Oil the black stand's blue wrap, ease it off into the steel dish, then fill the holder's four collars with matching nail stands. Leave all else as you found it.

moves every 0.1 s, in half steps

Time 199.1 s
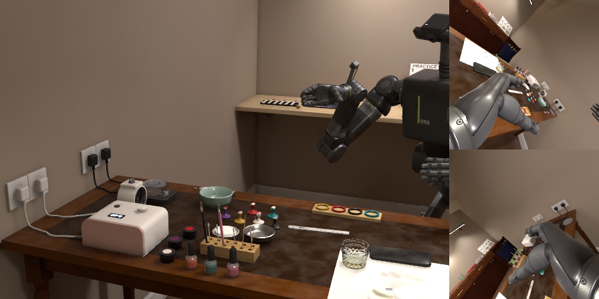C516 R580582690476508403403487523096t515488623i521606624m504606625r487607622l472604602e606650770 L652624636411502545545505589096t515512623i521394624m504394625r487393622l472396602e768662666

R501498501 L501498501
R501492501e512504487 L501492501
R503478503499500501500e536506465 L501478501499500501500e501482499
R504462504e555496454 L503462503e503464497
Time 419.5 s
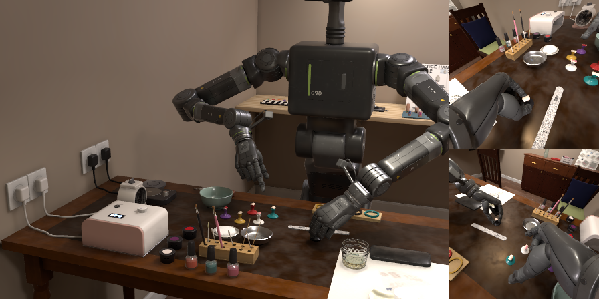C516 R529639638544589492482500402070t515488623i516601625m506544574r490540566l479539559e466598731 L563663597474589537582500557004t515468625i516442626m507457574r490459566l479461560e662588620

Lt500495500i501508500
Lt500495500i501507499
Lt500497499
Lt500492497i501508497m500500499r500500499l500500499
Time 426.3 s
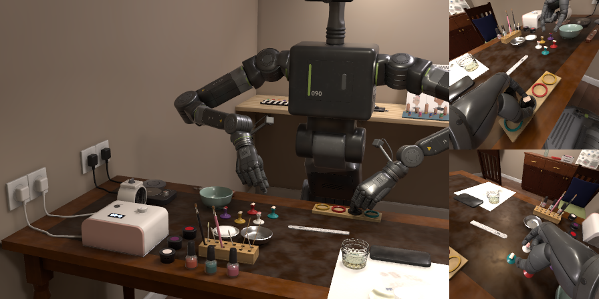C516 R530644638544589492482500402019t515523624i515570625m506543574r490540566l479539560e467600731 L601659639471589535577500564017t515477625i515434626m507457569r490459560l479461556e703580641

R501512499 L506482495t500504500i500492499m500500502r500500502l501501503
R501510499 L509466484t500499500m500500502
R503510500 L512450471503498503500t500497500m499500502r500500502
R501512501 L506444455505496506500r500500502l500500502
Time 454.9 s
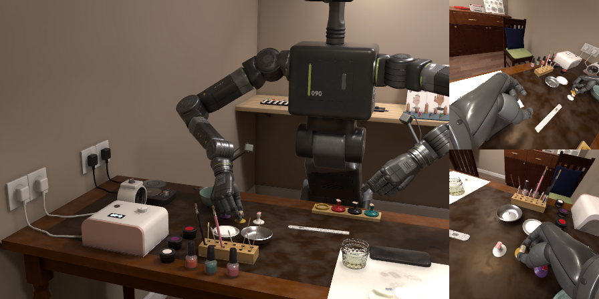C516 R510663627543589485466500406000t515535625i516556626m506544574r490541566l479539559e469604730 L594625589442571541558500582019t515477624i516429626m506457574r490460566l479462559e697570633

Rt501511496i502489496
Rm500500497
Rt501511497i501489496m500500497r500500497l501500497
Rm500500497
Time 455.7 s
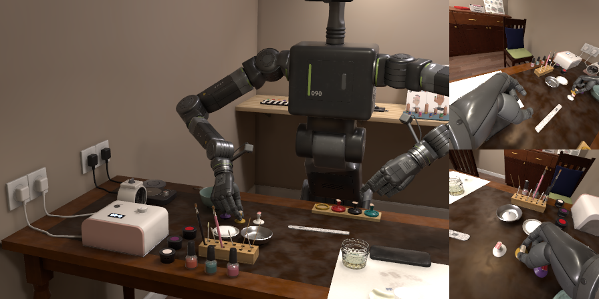C516 R510662627543589485466500406000t515536624i516555625m506544567r490540559l479539553e469604730 L594625589442571541558500582019t515477624i516429626m506457574r490460566l479462559e697570633

R500452500
R511434503500498500500m500500497l500501499
R533434510500494500500
R560450519500490500500t502511496m500501498r499501499l500501499
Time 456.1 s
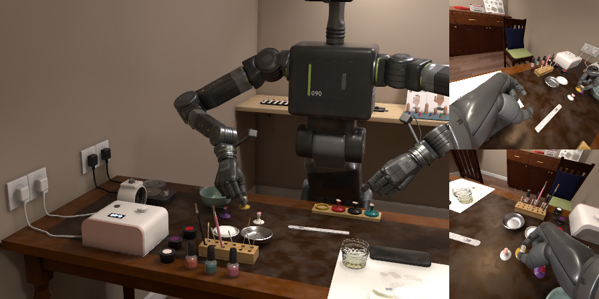C516 R515650629543589486469500405000t515536624i516555625m506544564r491541557l479540552e467600730 L594625589442571541558500582019t515477624i516429626m506457574r490460566l479462559e697570633

R586474525500484500500
R603494532500480500500e512520484
R607500533500480500500r500502499l500501500
R609498532500478500500
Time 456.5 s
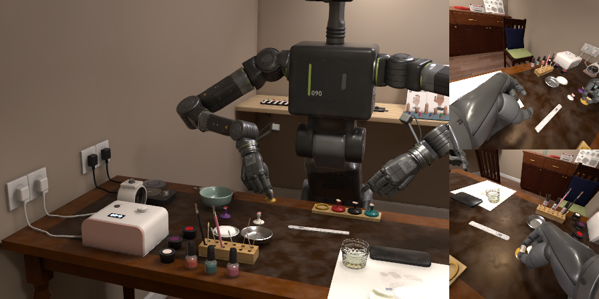C516 R537648635544589492482500402000t515536624i516555625m506545563r490543556l478542551e470604727 L594625589442571541558500582019t515477624i516429626m506457574r490460566l479462559e697569633

R609498532500478500500
R607498533500480500500
R607498533501480499500
R607500533500480497500
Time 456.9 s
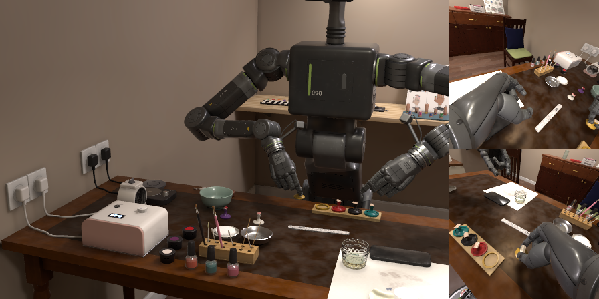C516 R560648643545589499497500400000t515536624i516555625m506545563r490543556l478542551e477613720 L594625589442571541558500582019t515477624i516429626m506457574r490460566l479462559e697569633

R606504532499480499500e546542462
R589514528500484500500e544536469
R556530517500492500500e535530488
R529532512500496500500
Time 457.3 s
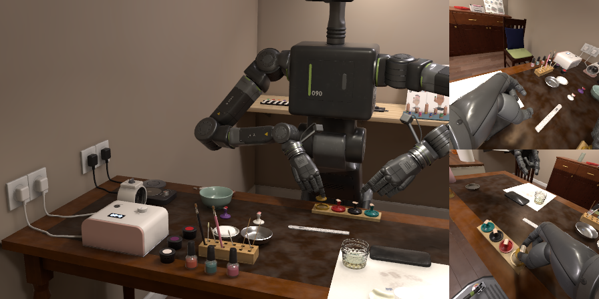C516 R576653648545589503507500400000t515536624i516555625m506545563r490543556l478542551e486621715 L594625589442571541558500582019t515477624i516429626m506457574r490460566l479462559e697569633

R511518506
hold
hold
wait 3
R497498500
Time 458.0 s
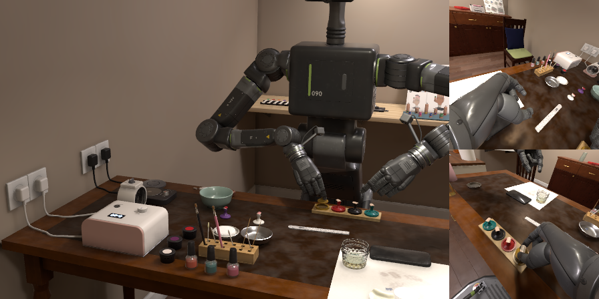C516 R577654648545589503507500400000t515536624i516555625m506545563r490543556l478542551e487623715 L594625589442571541558500582019t515477624i516429626m506457574r490460566l479462559e697570633

hold
hold
hold
R497500503489500499500
R498502504477500499500
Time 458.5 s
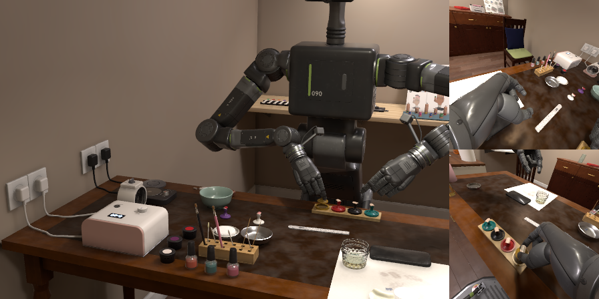C516 R577654648545589502507499400000t515536624i516555625m506545563r490543556l478542551e487623717 L594625589442571541558500582019t515477624i516429626m506457574r490460566l479462559e697570633

R498504507472500498500
R498506507466500498500
R500506506468500497500
R500508506473500497500
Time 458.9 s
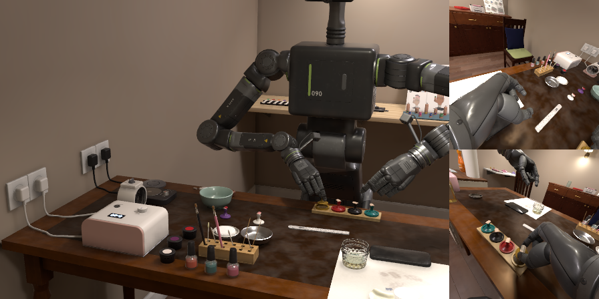C516 R577656648547586481507475404000t515536624i516555625m506545563r490543556l478542551e488626728 L594625589442571541558500582019t515477624i516429626m506457574r490460566l479462559e697570633

R498510507483502499500
R498510513
R498508510500500500500
R498506507506500500500
